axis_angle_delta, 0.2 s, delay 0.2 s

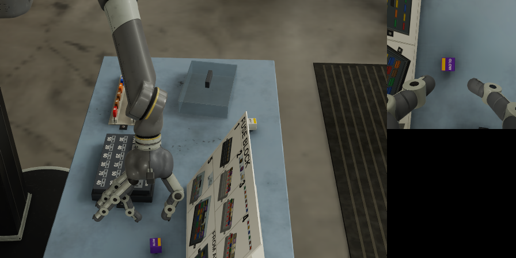R 507 -637 961, 0 -31 -95, -100 -1 1, 45, tips 0 -36 176, 30 124 157, 0 33 178, -30 124 157. Camera 574 -1607 2027, 3 77 -64, 100 -4 0

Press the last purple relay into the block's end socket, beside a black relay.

position: 0.6 -2.6 -3.8; rotation: -0.93 -0.24 0.27 2.9; gripper: 4.6; thumb: 0.0 0.0 0.0; index: 0.0 -0.1 0.1; middle: 0.0 0.0 0.0; ring: 0.0 0.0 0.0
